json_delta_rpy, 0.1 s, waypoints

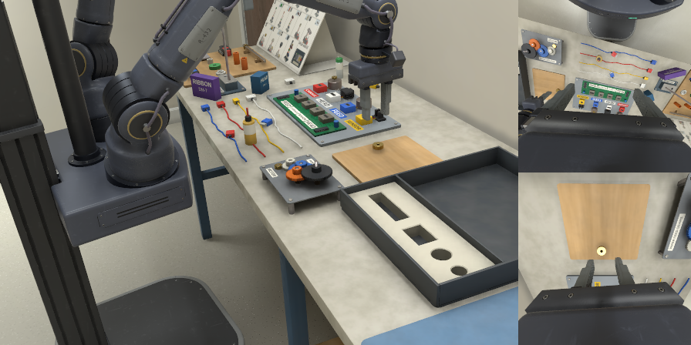R 561 -314 105, -1 0 -100, -100 6 1, 39. L 375 -47 347, 0 0 -100, 0 100 0, 110. Camera -180 -1271 616, 37 80 -47, 88 -46 -10

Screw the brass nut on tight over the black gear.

{"right": {"position": {"x": 7.7, "y": 2.9, "z": -51.5}, "rotation": {"roll": -0.1, "pitch": -0.5, "yaw": 5.9}}, "left": {"position": {"x": -0.6, "y": -0.6, "z": 0.2}}}
